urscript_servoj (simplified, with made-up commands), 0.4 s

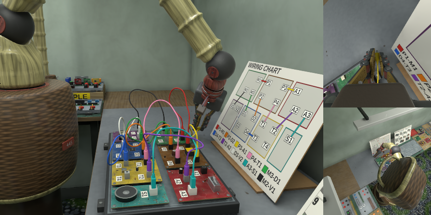R joints -5 34 42 65 40 57 -104, 609 206 854, -23 52 -82, 95 -6 -31, 11. Torso joints 260. Base. Camera 711 -701 1160, -25 93 -26, 96 26 1
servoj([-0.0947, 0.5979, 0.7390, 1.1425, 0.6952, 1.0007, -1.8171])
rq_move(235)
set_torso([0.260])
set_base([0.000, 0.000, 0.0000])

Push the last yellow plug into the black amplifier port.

servoj([-0.0275, 0.5198, 0.6555, 1.2004, 0.6619, 1.1541, -1.4594])
rq_move(241)
set_base([0.000, 0.000, 0.0001])
